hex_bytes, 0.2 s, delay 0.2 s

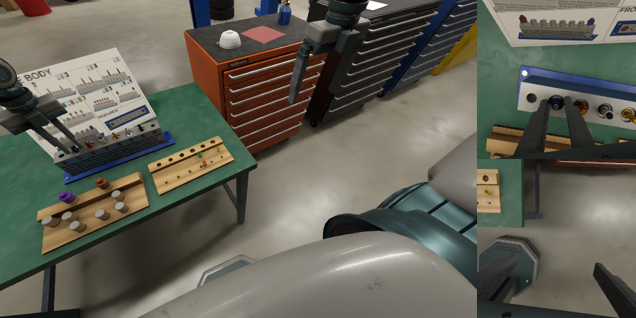R 211 293 447, 0 100 0, 92 0 39, 128. L -566 464 394, 0 100 0, 67 0 74, 27. Base. Camera 580, 0 80 59, 100 0 0

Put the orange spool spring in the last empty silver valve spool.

80080080080080080000065F969798800800800CAC800800800
